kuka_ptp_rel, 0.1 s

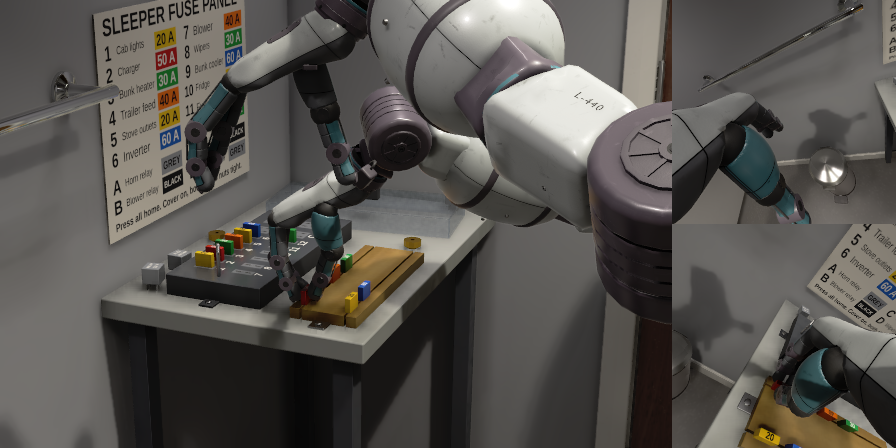R joints 19 19 -12 105 -1 -83 38, 658 -280 860, 0 0 -100, 91 -41 0, 3, tips 21 46 152, 33 69 154, 9 69 154. L joints 68 28 -61 109 34 -95 63, 681 5 1100, 0 0 -100, -100 0 0, 119, tips 21 13 152, 30 -130 154, 6 -130 154. Torso joints 568. Base. Camera 625 1117 1408, 0 -95 -31, -100 1 -1

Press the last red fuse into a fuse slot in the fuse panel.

R: GRIP(0.0)
